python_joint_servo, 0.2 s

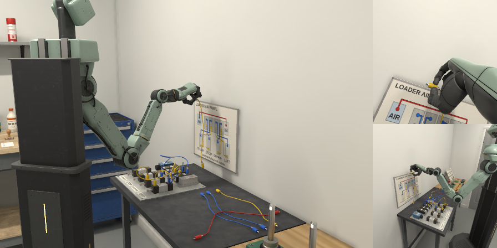R joints 26 29 116 -16 -57 25, 707 -342 412, 71 -38 -59, 33 -55 76, 0, tips 24 42 129, 26 67 131, 8 54 75, -14 52 67. Torso joints 668. Base. Camera -1187 -768 651, 95 24 -19, 25 -97 0
arm.servo_j([0.455, 0.509, 2.031, -0.282, -0.998, 0.430])
arm.gripper.move(0.000)
arm.move_thumb(0.024, 0.042, 0.129)
arm.move_index(0.026, 0.067, 0.131)
arm.move_middle(0.008, 0.054, 0.075)
arm.move_ring(-0.014, 0.052, 0.067)
torso.move(0.668)
base.move(0.000, 0.000, 0.000)

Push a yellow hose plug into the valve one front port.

arm.servo_j([0.360, 0.543, 1.947, -0.340, -0.953, 0.477])
arm.move_thumb(0.025, 0.056, 0.121)
arm.move_index(0.027, 0.054, 0.123)
arm.move_ring(-0.014, 0.052, 0.068)
